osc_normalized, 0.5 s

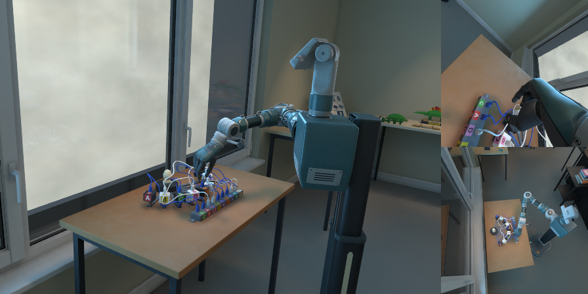R 444 -232 183, 16 -14 -98, 64 77 -1, 14, tips 15 26 124, 15 67 125, 6 44 74, -10 41 66, -21 39 59. Base. Camera 281 1247 714, 6 -96 -26, -99 -8 7

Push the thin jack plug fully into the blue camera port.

[-0.079, 0.163, -0.562, 0.004, -0.004, 0.259, 0.69, 0.000, 0.000, 0.000, 0.000, 0.000, 0.000, 0.000, 0.000, 0.000, 0.000, 0.000, 0.000, 0.000, 0.000, 0.000, 0.000, 0.000, 0.000]
